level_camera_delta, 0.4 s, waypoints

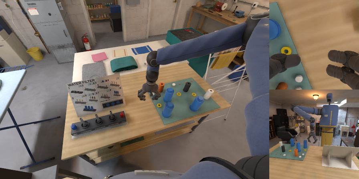R 108 716 542, 0 100 1, -100 0 7, 48, tips 0 -37 163, 15 34 160, -15 34 160. Head -9 48. Camera 879, 0 74 67, 100 0 0

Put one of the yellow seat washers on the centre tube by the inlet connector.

R591540530500511500501t500501495i500501501m500501501 E500500
